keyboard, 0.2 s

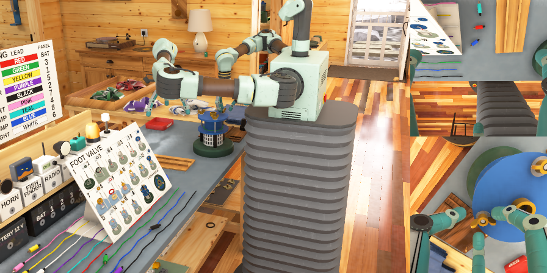R 84 619 1965, 0 100 0, -99 0 15, 40, tips 0 -28 146, 25 14 146, -24 14 146. L -156 518 1630, 0 100 0, -13 0 99, 142, tips 0 88 144, 76 -44 143, -76 -44 143. Base. Camera 1601, 0 36 93, 100 1 0

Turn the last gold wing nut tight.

R> d2 e7 x6
